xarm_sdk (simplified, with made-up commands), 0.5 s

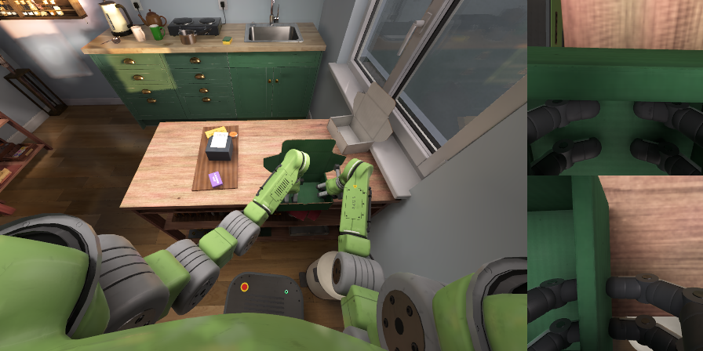R 519 -251 805, 21 8 -97, 12 -99 -5, 6, tips 18 -21 129, 18 1 127, -18 1 127, -18 -20 128. L 508 -74 782, 0 0 -100, 99 12 0, 25, tips 19 21 132, 18 -20 132, -18 -19 132, -18 21 132. Base. Camera 104 4 1518, 57 6 -82, 9 -100 0
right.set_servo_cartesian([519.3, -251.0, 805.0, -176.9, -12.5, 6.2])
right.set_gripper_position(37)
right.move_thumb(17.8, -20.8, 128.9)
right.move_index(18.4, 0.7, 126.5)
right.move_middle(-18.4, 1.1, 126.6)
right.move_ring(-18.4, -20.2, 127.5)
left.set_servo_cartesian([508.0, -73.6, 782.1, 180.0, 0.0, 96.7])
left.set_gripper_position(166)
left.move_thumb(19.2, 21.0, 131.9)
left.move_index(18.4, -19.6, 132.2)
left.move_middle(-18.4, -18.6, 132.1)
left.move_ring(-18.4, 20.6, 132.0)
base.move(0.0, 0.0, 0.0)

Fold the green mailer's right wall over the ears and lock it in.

right.set_servo_cartesian([529.1, -227.5, 803.1, -176.5, -12.5, 2.2])
right.set_gripper_position(0)
right.move_thumb(17.9, -16.2, 127.1)
right.move_index(17.4, -12.7, 115.4)
right.move_middle(-18.4, -13.1, 114.8)
right.move_ring(-18.4, -7.8, 121.6)
left.set_servo_cartesian([528.2, -53.4, 781.1, 179.9, 0.1, 92.8])
left.set_gripper_position(198)
left.move_thumb(18.3, 19.3, 131.1)
left.move_index(18.4, -25.5, 135.1)
left.move_middle(-18.4, -19.3, 131.5)
left.move_ring(-18.4, 19.4, 131.1)
base.move(0.0, 0.1, 0.0)
